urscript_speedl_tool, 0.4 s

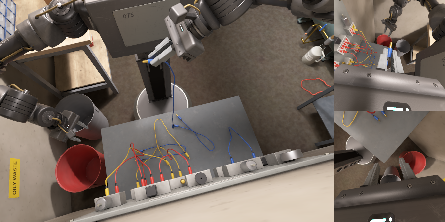R -398 793 186, 21 97 -8, -39 1 -92, 50. L -48 425 294, -75 62 -22, -28 0 96, 10. Base. Camera 1078, -4 94 33, 100 4 0

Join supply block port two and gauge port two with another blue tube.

speedl(in_tool([0.089, -0.063, 0.027, 0.07, -0.80, 0.61]), a=5) # right
rq_move(150) # right
speedl(in_tool([0.129, 0.019, 0.158, 0.22, 0.01, -0.18]), a=5) # left
rq_move(255) # left
set_base([0.000, 0.000, 0.000])
